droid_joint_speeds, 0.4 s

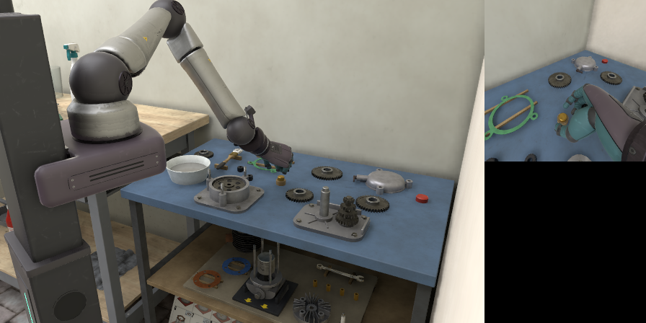R joints -35 74 -38 109 -11 -43 100, 596 33 66, 37 44 -82, 77 -64 0, 21, tips 15 22 124, 15 72 125, 6 44 75, -10 40 66, -21 39 60. Torso joints 796. Base. Camera -256 -797 572, 60 70 -38, 76 -65 -1

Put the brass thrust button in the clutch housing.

[0.04, 0.05, 0.01, -0.07, 0.00, 0.01, 0.00, 0.78, 0.000, 0.000, 0.000, 0.000, 0.000, 0.000, 0.000, 0.000, 0.000, 0.000, 0.000, 0.000, 0.000, 0.000, 0.000, 0.000, 0.000, 0.000, 0.000]
